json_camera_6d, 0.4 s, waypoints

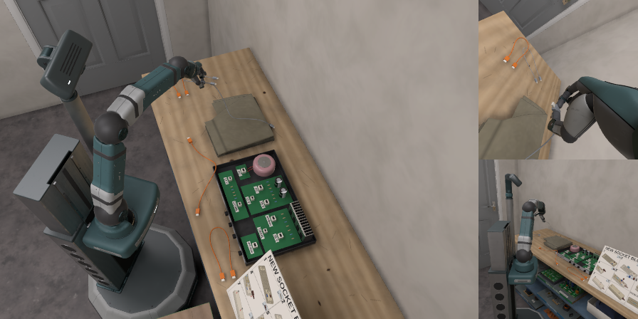R -144 -316 1605, 41 51 76, 1 -83 55, 2, tips 18 34 106, 19 57 108, 7 45 62. Base. Camera 1410, 0 -55 -83
{"arm": {"position": [-0.144, -0.316, 1.605], "rotation": [-0.914, 0.213, 0.346, 0.014, -0.834, 0.551], "gripper": 0.002, "thumb": [0.018, 0.034, 0.106], "index": [0.019, 0.057, 0.108], "middle": [0.007, 0.045, 0.062]}, "base": [0.000, 0.000, 0.000]}

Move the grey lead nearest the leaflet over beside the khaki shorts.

{"arm": {"position": [-0.207, -0.277, 1.668], "rotation": [-0.910, 0.288, 0.298, -0.083, -0.830, 0.551], "gripper": 0.000, "thumb": [0.019, 0.046, 0.101], "index": [0.021, 0.045, 0.099], "middle": [0.007, 0.045, 0.062]}, "base": [0.000, 0.000, 0.000]}
